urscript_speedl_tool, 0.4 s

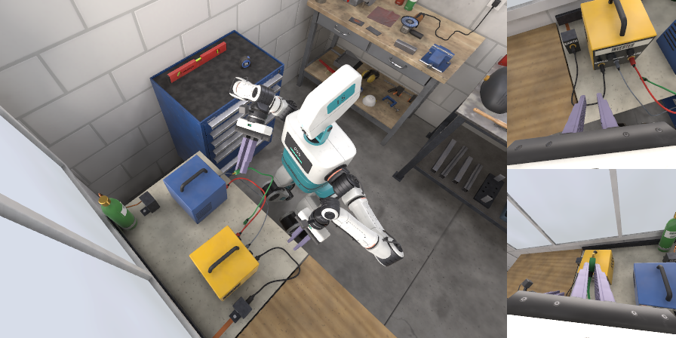R -6 833 463, -27 60 -76, -68 43 58, 13. L 210 1104 273, -35 91 -24, -58 0 82, 26. Base. Camera 1314, 4 87 49, 100 -4 0

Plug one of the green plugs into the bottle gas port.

speedl(in_tool([-0.026, 0.203, 0.002, -0.33, -0.07, -0.28]), a=5) # right
rq_move(255) # right
speedl(in_tool([0.000, 0.000, 0.000, 0.00, 0.00, 0.00]), a=5) # left
rq_move(203) # left
set_base([0.000, 0.000, 0.000])
